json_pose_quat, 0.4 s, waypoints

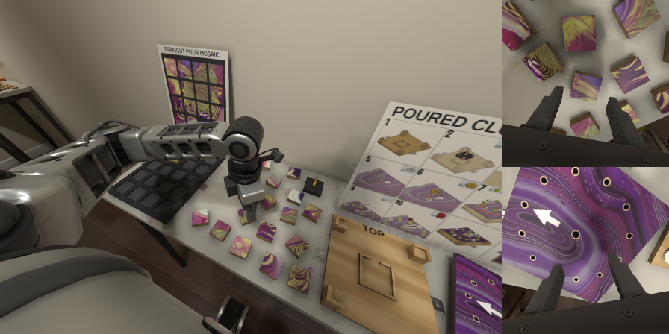R 295 -412 61, 0 0 -100, 46 -89 0, 58. L 330 148 59, 0 0 -100, -71 -70 0, 58. Base. Head 25 44. Camera 114 35 433, 65 30 -69, 42 -91 0
{"right": {"position": [0.295, -0.412, 0.061], "rotation": [0.001, -0.971, -0.239, -0.003], "gripper": 0.058}, "left": {"position": [0.330, 0.148, 0.059], "rotation": [0.001, -0.922, 0.386, -0.001], "gripper": 0.058}, "base": [0.000, 0.000, 0.000], "head": [0.436, 0.767]}

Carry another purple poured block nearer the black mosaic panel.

{"right": {"position": [0.267, -0.534, 0.061], "rotation": [0.000, -0.999, -0.042, -0.001]}, "left": {"rotation": [0.000, -0.922, 0.386, -0.001]}, "head": [0.434, 0.767]}
